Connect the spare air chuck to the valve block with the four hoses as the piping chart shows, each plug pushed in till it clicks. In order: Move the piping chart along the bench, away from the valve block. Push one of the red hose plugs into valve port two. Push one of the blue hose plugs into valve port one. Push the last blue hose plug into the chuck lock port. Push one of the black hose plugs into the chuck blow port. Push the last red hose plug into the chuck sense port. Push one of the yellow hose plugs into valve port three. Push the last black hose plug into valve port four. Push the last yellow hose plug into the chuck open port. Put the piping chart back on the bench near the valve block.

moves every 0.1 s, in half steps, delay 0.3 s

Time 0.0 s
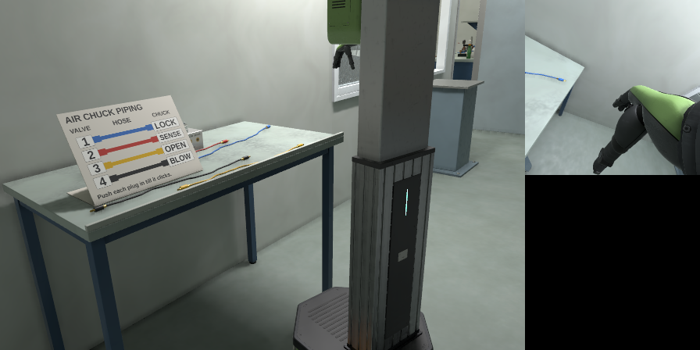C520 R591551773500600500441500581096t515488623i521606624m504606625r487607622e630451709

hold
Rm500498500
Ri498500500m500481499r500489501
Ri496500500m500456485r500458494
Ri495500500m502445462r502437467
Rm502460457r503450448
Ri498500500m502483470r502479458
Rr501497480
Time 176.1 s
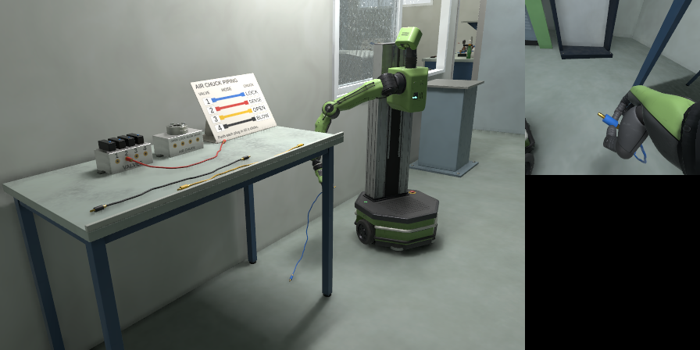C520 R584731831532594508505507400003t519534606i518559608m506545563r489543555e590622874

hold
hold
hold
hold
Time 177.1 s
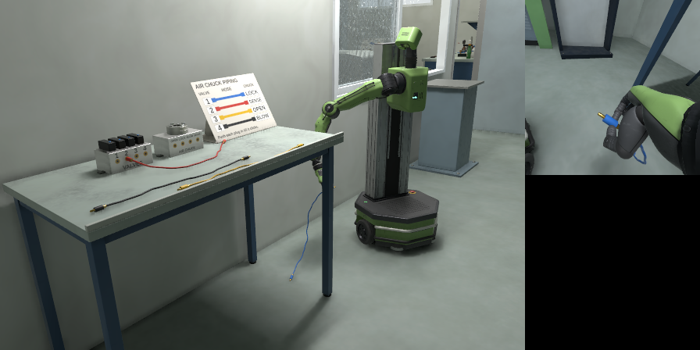C520 R584731831532594508505507400003t518534606i518559608m506545563r489543555e590622874

R501498498
R501494498e500494500
R500486500e502488501
R500480500e502482501
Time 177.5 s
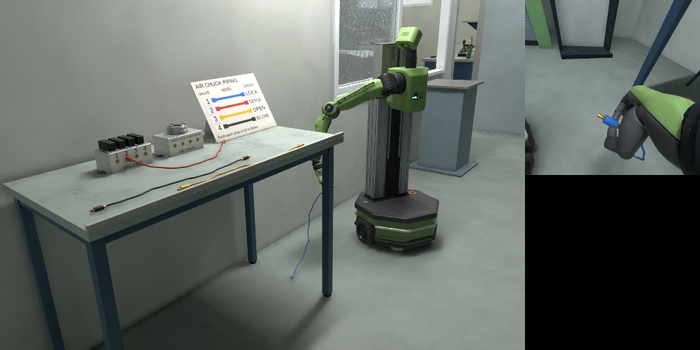C520 R584731831532594508505507400003t517533606i518558607m506545563r489543555e590622874

R500474500e502476501
R500468500e502468501
R500460500e500462500
R502452501e498456499
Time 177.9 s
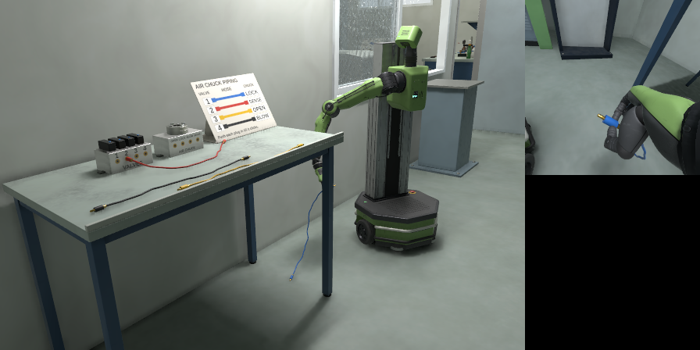C520 R584729831532594508505507400003t517533606i518558607m506545563r489543555e590620874

R502446501e498450499
R502442501t502506497i501495498e495446496
R500442500e497448497
R502446501e498450499
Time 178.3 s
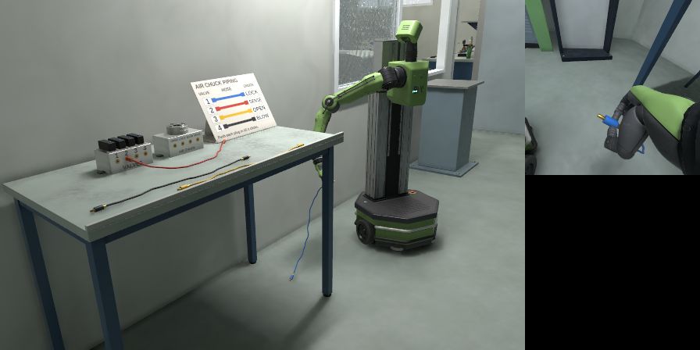C520 R584721831532594508505507400003t517533606i518558607m506545563r489543555e590612874

R502448501e500452500
R502450501e502454501
R502448501e500454500
R502450501e500454500
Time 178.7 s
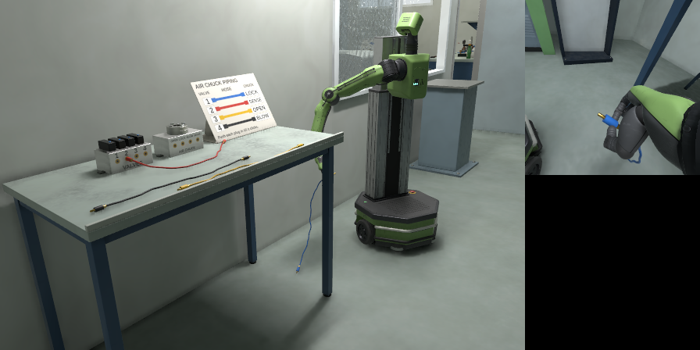C520 R584710831533594509506508400003t518533606i519558607m506545563r489543555e590601874

R502450501e500454500
R502450501e500454500
R502448501e500454500
R502448501e500452500
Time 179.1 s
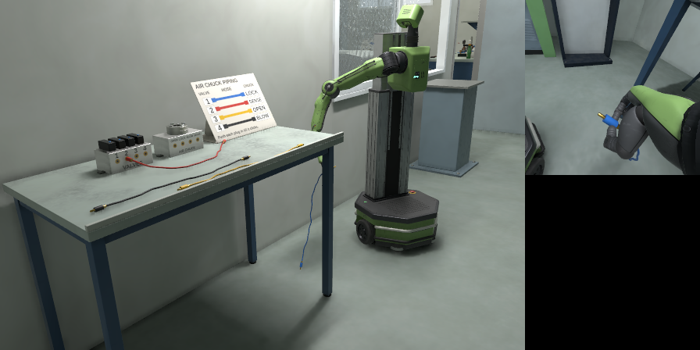C520 R584701831533594509506508400003t518533606i519558607m506545563r489543555e590591874

R502448501e498452499
R502448501e498452499
R502450501e500454500
R502450501e500454500
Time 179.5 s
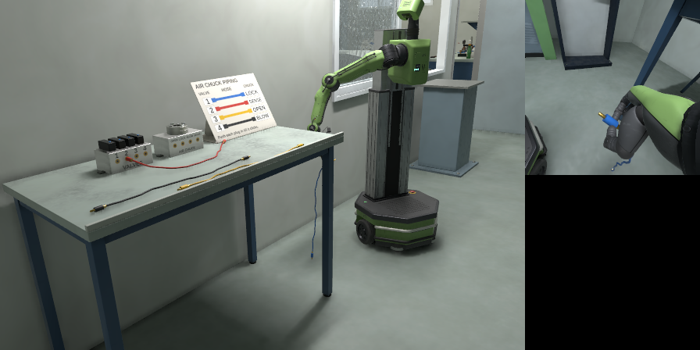C520 R584691831533594509506508400003t518533606i519558607m506545563r489543555e590581874

R502448501e500454500
R501448498e498452499
R501448498e498452499
R502450501e500454500
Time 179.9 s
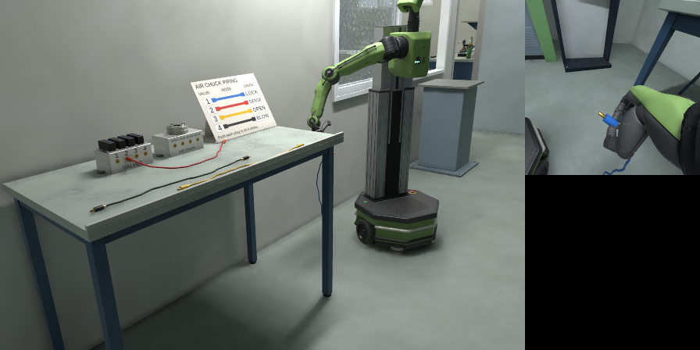C520 R584680831533594509506508400003t518534606i519558607m506545563r489543555e590571874

R502450501e502454501
R502448501e500452500
R502448501e498452499
R502450501e500454500
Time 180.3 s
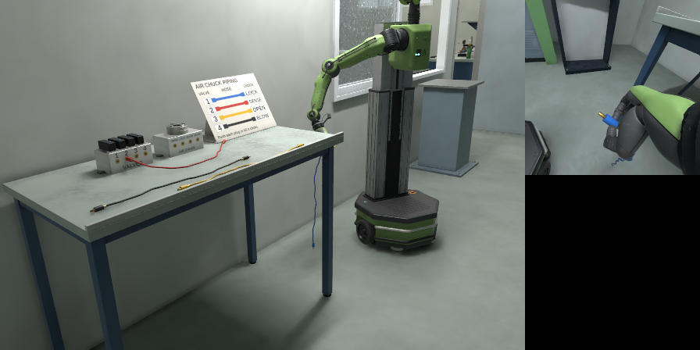C520 R584670831533594509506508400003t518534606i519558607m506545563r489543555e590561874

R502448501e500454500
R502450501e500454500
R502450501e500454500
R503448500e500454500
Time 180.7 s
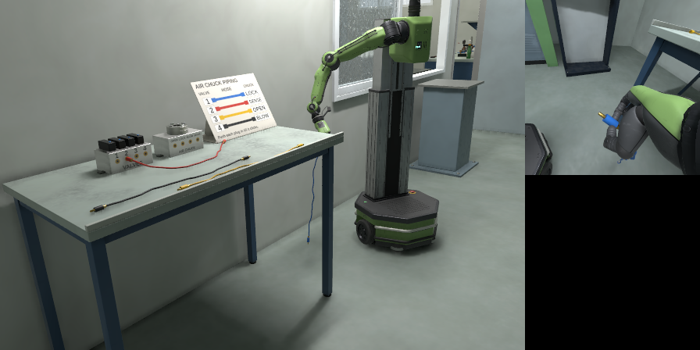C520 R584661831533594509506508400003t518534606i519558607m506545563r489543555e590551874

R501446498e498452499
R502448501e500452500
R502450501e500454500
R502450501e500454500
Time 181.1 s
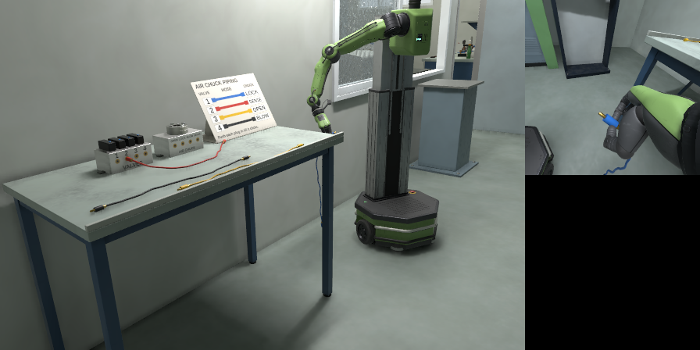C520 R584650831533594509506508400003t518534606i519558607m506545563r489543555e590541874

R502452501e502456501
R502458501e503460503
R502464501e505466504
R501472498e503474503
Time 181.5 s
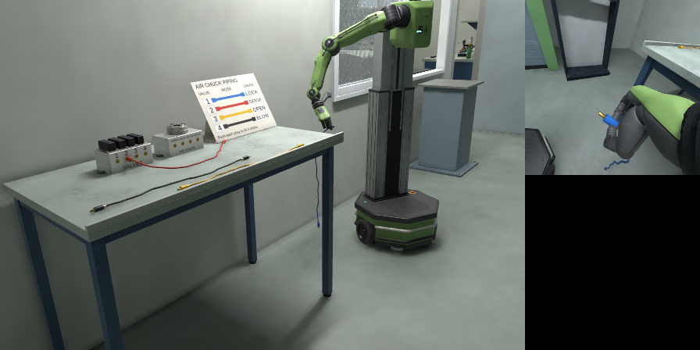C520 R584640831533594509506508400003t518534606i519558607m506545563r489543555e590531874

R501480498e500482500
R500488497e500490500
R498494499
hold
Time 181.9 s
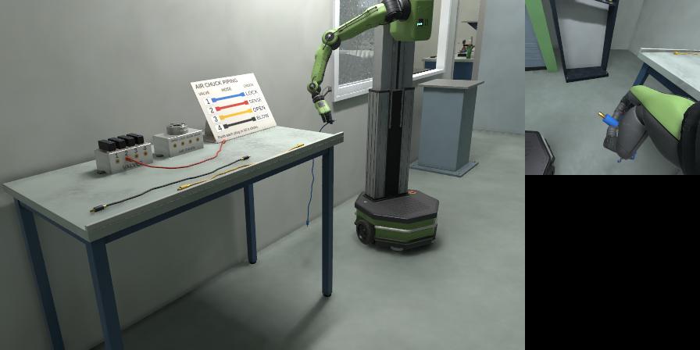C520 R584633831532594508505507400003t518534606i519558607m506545563r489543555e590524875

hold
hold
hold
Rt500506497
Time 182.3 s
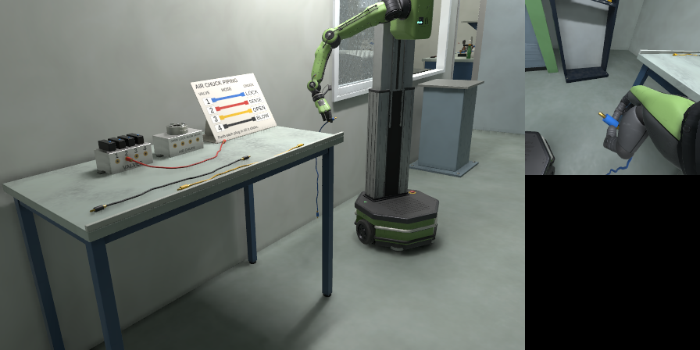C520 R584631831532594508505507400003t518534606i519558607m506545563r489543555e590522874

hold
hold
hold
hold
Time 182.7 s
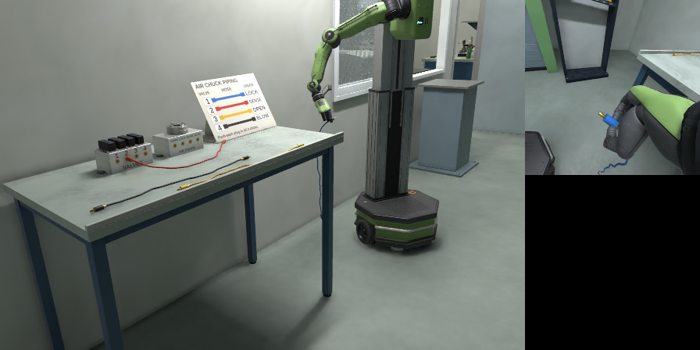C520 R584631831532594508505507400003t518534606i519558607m506545563r489543555e590522874

hold
hold
hold
hold
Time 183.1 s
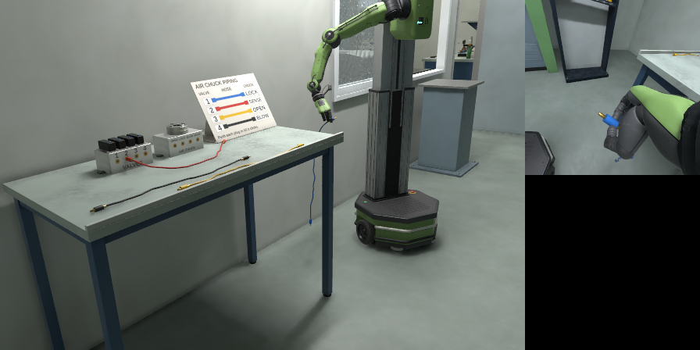C520 R584631831532594508505507400003t518534606i519558607m506545563r489543555e590522874

hold
hold
hold
hold
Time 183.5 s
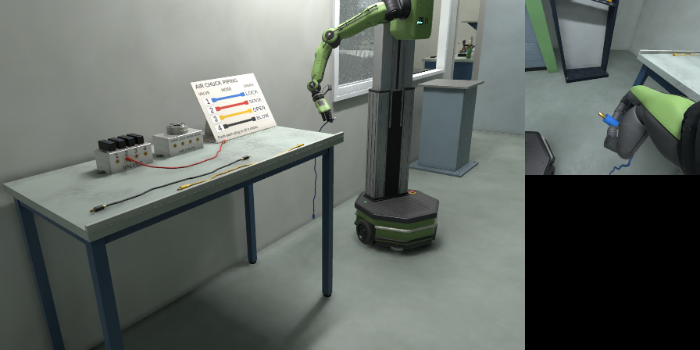C520 R584631831532594508505507400003t518534606i519558607m506545563r489543555e590522874

hold
hold
hold
hold
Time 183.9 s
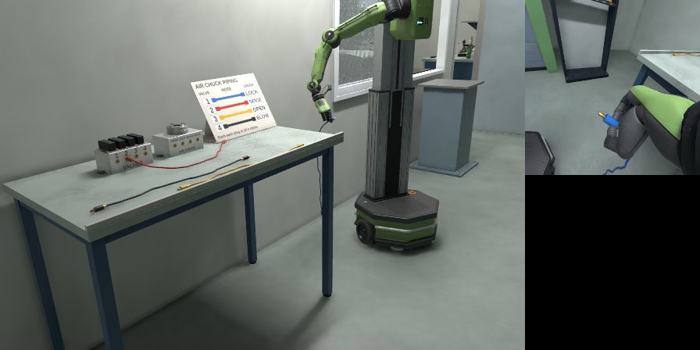C520 R584631831532594508505507400003t518534606i519559607m506545563r489543555e590522874

hold
hold
hold
R500490500e502492501
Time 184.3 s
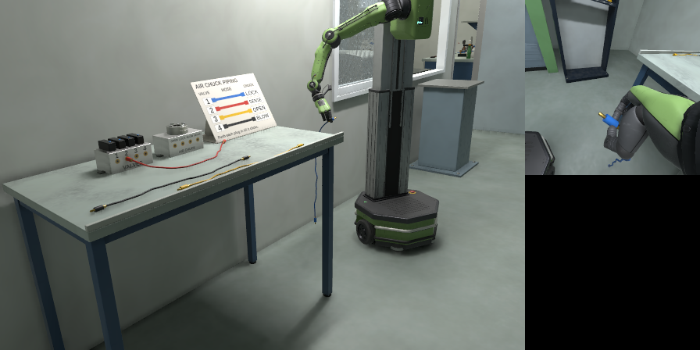C520 R584631831532594508505507400003t518534606i519559607m506545563r489543555e590522874

R500474500e502474501
R502456501e498458499
R502446501e497448497
R502442501e497448497
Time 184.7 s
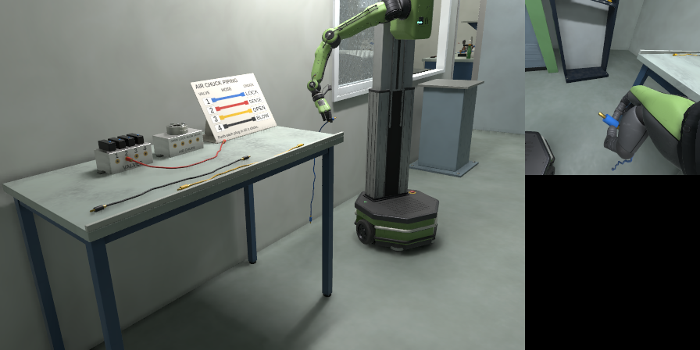C520 R584631831532594508505507400003t518534606i519559607m506545563r489543555e590522874

R503450500e500452500
R502464501e505464504
R502482501
hold
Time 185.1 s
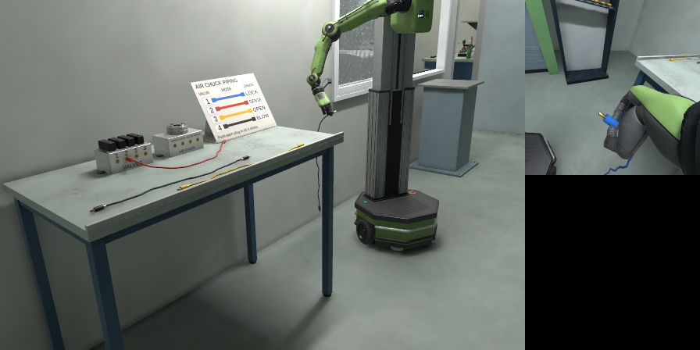C520 R584621831533594509506507400003t518534606i519559607m506545563r489543555e590512874

hold
hold
hold
hold
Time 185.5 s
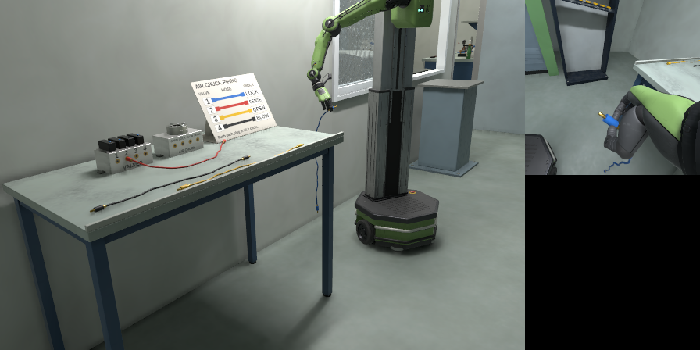C520 R585616831532594508505507400003t518534606i519559607m506545563r489543555e590507874

hold
hold
hold
hold
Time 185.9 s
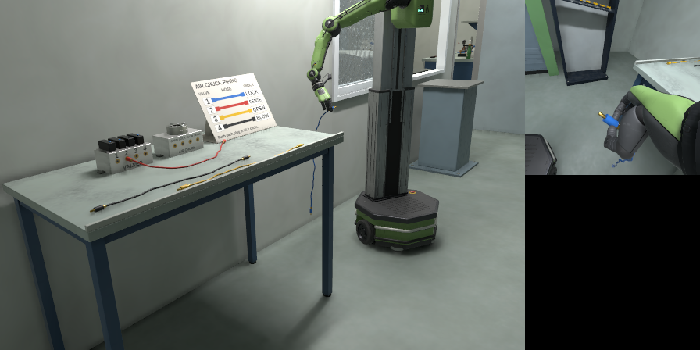C520 R584616831532594508506507400003t518534606i519559607m506545563r489543555e590507874

hold
hold
hold
hold
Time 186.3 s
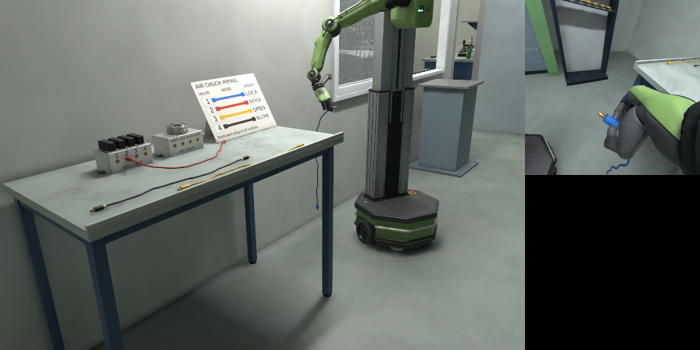C520 R584616831532594508506507400003t518534606i519559607m506545563r489543555e590507874

hold
hold
hold
hold
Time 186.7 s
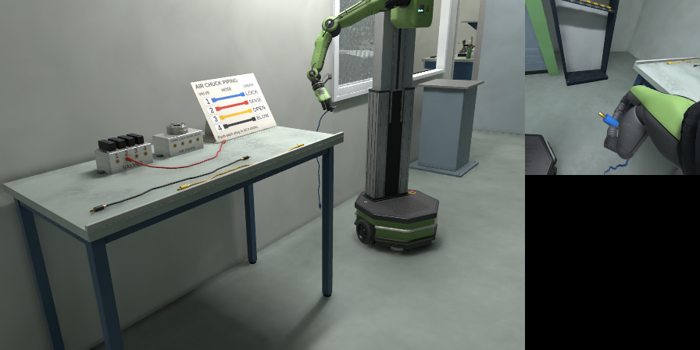C520 R584616831532594508506507400003t518534606i519559607m506545563r489543555e590507874

hold
hold
hold
hold
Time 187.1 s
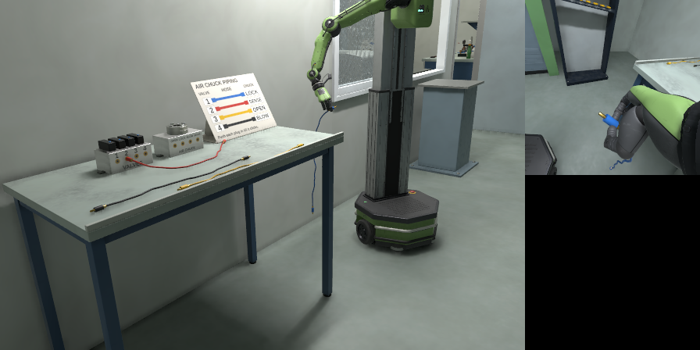C520 R584616831532594508506507400003t518534606i519559607m506545563r489543555e590507874

hold
hold
hold
hold
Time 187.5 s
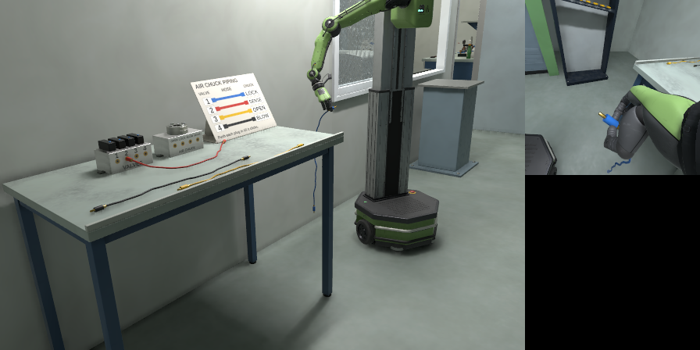C520 R584616831532594508506507400003t518534606i519559607m506545563r489543555e590507874

hold
hold
hold
hold
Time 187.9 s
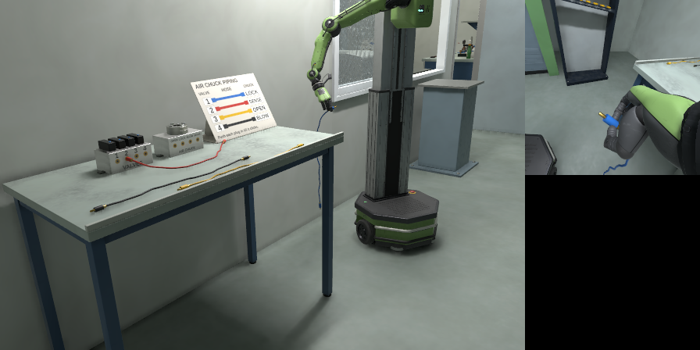C520 R584616831532594508506507400003t518534606i519559607m506545563r489543555e590507874

hold
hold
hold
hold
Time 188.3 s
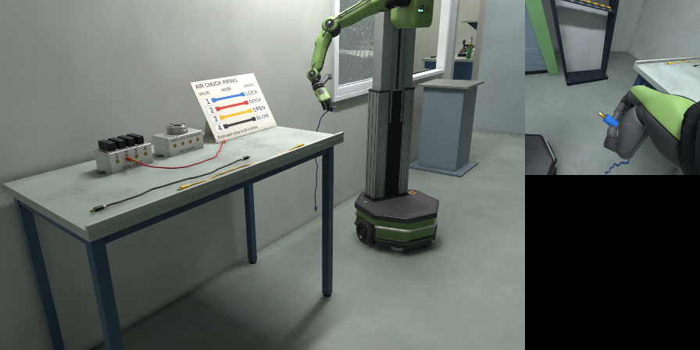C520 R584616831532594508506507400003t518534606i519559607m506545563r489543555e590507874

hold
hold
hold
hold
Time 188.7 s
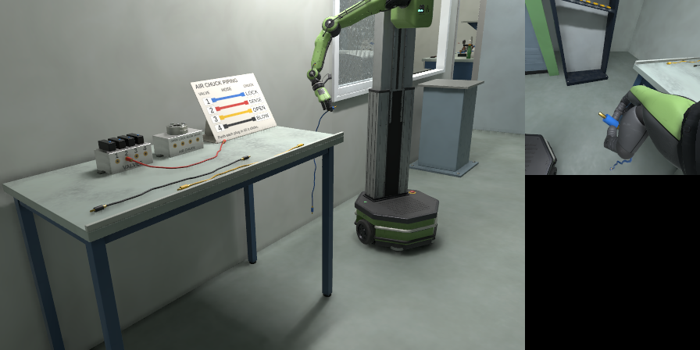C520 R584616831532594508506507400003t518534606i519559607m506545563r489543555e590507874

hold
hold
hold
hold
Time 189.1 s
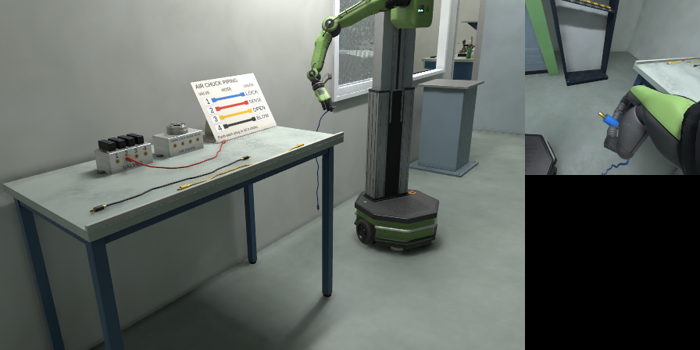C520 R584616831532594508506507400003t518534606i519559607m506545563r489543555e590507874

hold
hold
hold
hold
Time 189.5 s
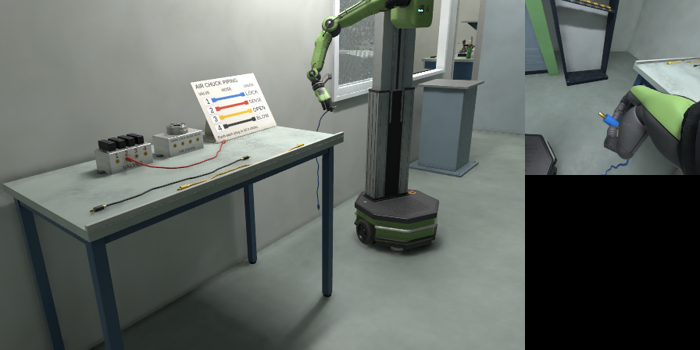C520 R584616831532594508506507400003t518534606i519559607m506545563r489543555e590507874

hold
hold
hold
hold
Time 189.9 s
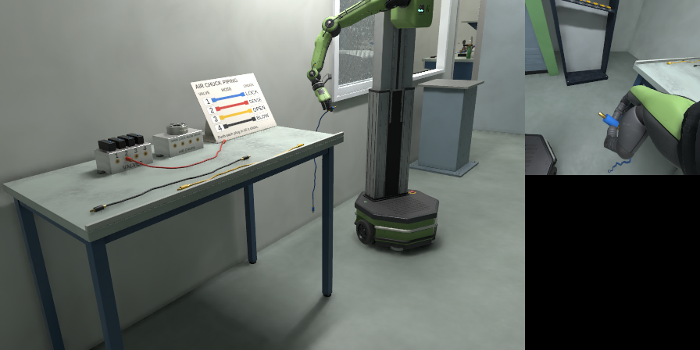C520 R584616831532594508506507400003t518534606i519559607m506545563r489543555e590507874

hold
hold
hold
hold
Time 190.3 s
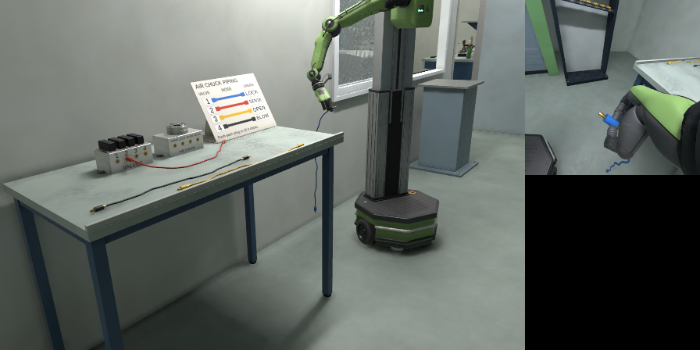C520 R584616831532594508506507400003t518534606i519559607m506545563r489543555e590507874

hold
hold
hold
hold
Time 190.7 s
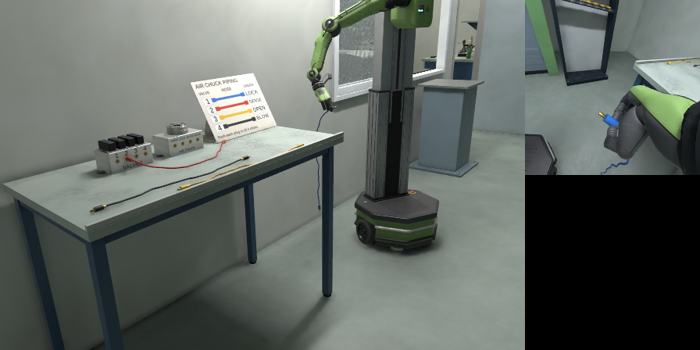C520 R584616831532594508506507400003t518534606i519559607m506545563r489543555e590507874

hold
hold
hold
hold
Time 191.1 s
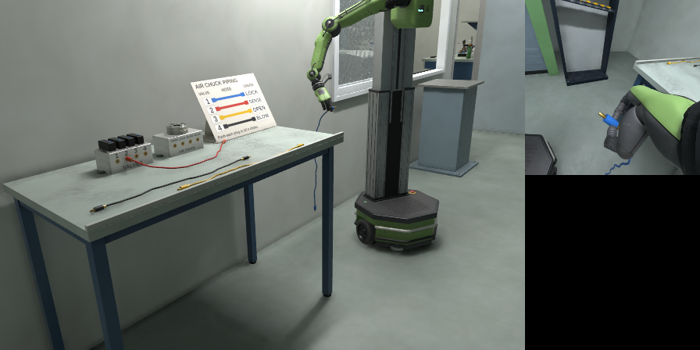C520 R584616831532594508506507400003t518534606i519559607m506545563r489543555e590507874

hold
hold
hold
hold
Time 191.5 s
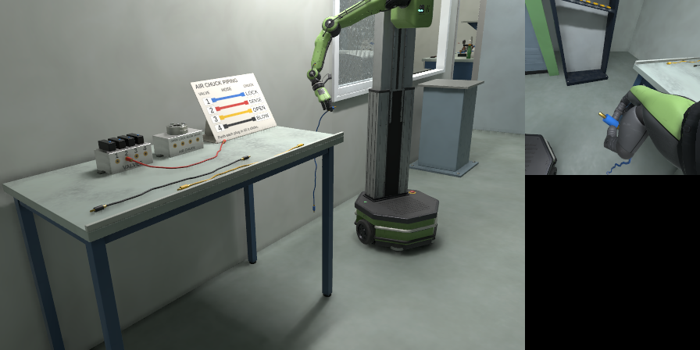C520 R584616831532594508506507400003t518534606i519559607m506545563r489543555e590507874

hold
hold
hold
hold
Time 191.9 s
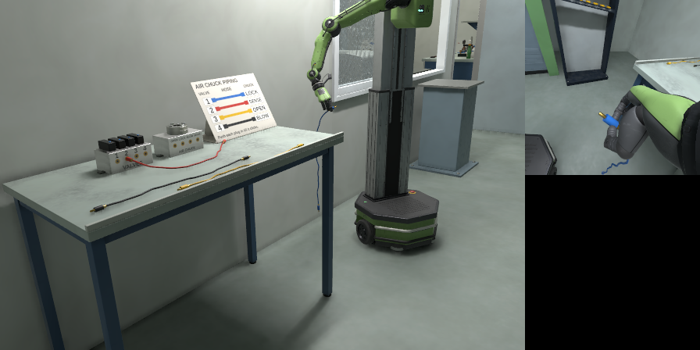C520 R584616831532594508506507400003t518534606i519559607m506545563r489543555e590507874

hold
hold
hold
hold
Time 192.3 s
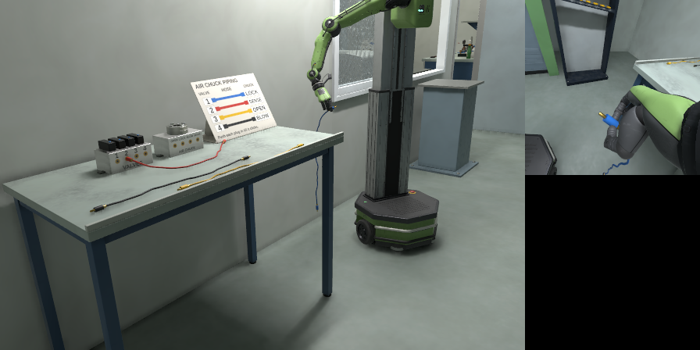C520 R584616831532594508506507400003t518534606i519559607m506545563r489543555e590507874

hold
hold
hold
hold
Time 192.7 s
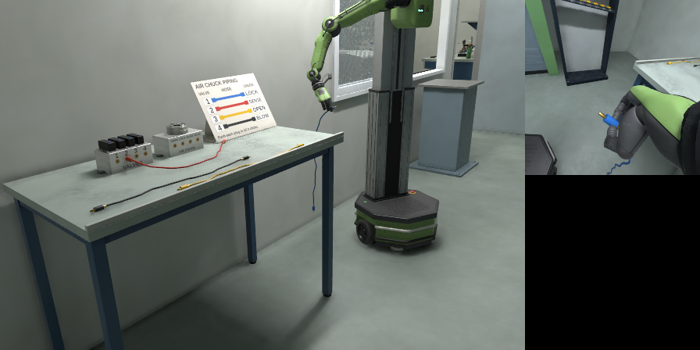C520 R584616831532594508506507400003t518534606i519559607m506545563r489543555e590507874

hold
hold
hold
hold
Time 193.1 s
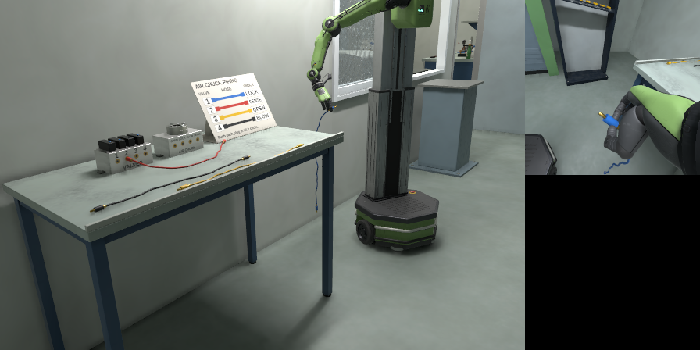C520 R584616831532594508506507400003t518534606i519559607m506545563r489543555e590507874

hold
hold
hold
B502500500
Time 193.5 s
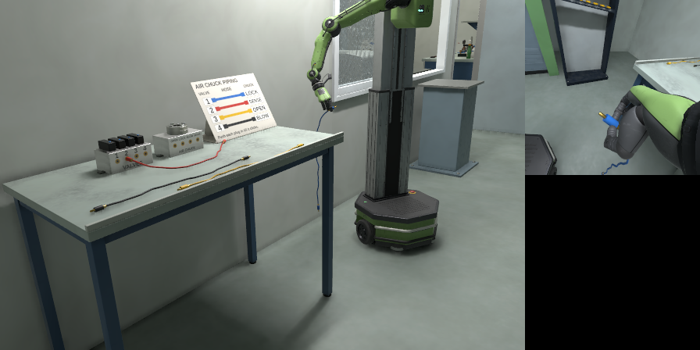C520 R584616831532594508506507400003t518534606i519559607m506545563r489543555e590507874

B510500500
B522500500
B535500500
B547500500
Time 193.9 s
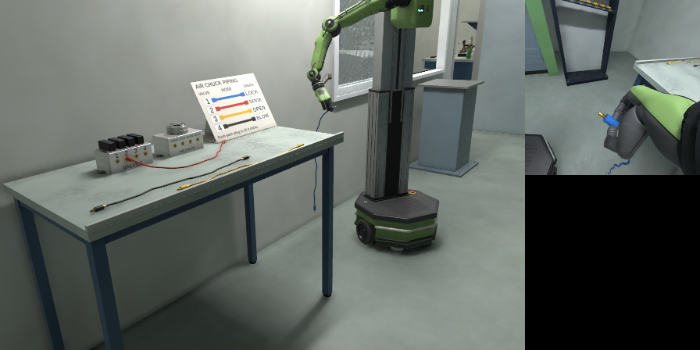C520 R584616831532594508506507400003t518534606i519559607m506545563r489543555e590507874

B556500500
B563500500
B567500501
B568500501
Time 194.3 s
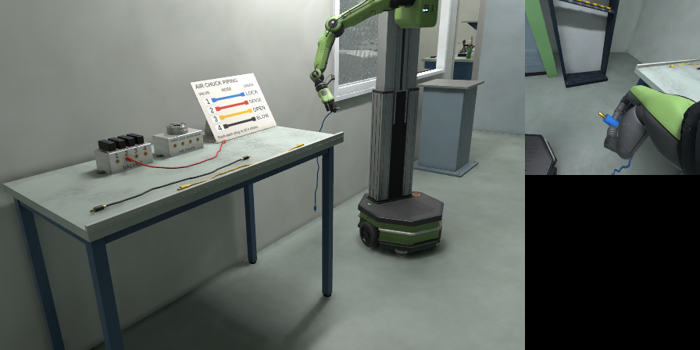C520 R589616819533594508505507400003t518534606i519559607m506545563r489543555e595507862

B565500500
B560500500
B552500500
B542500500
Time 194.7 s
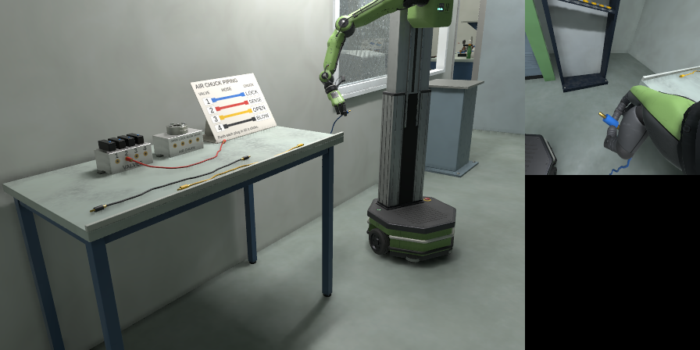C520 R598616797532594508506507400003t518534606i519559607m506545563r489543555e605507837

B530500500
B517500500
B507500498
B506500492
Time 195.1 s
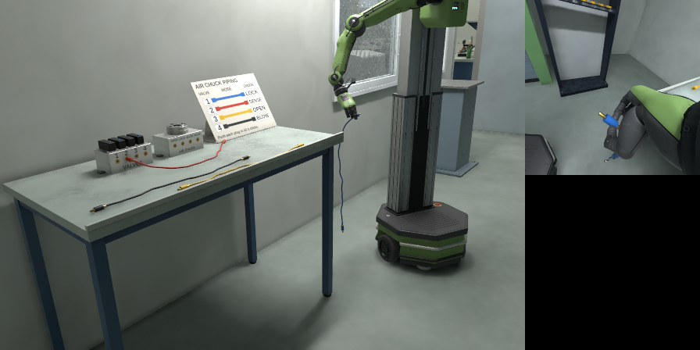C520 R607616773532594509506507400003t518534606i519559607m506545563r489543555e613507817

B511500483
B519500473
B527499464
R501500496 B534499454
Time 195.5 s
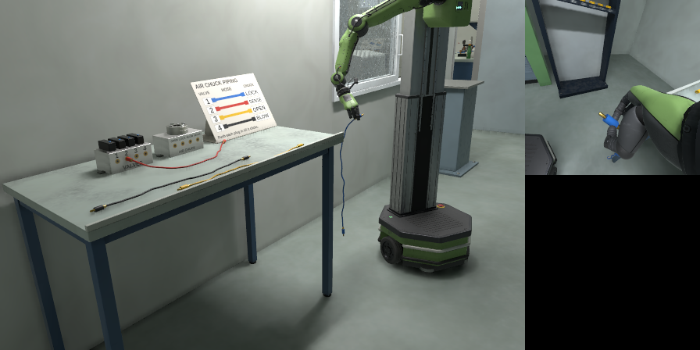C520 R608616769532594508505507400003t518534606i519559607m506545563r489543555e614507813

B540498447
B544498440
B549497433
B554496427
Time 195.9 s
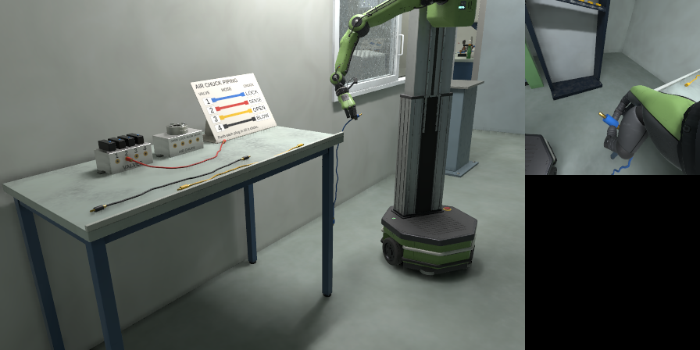C520 R606616771533594505495507400003t518534606i519559607m506545563r489543555e616507814

R501502498 B558496423
R501502498500502500500 B560496421
B562495417
R499500502 B564495413
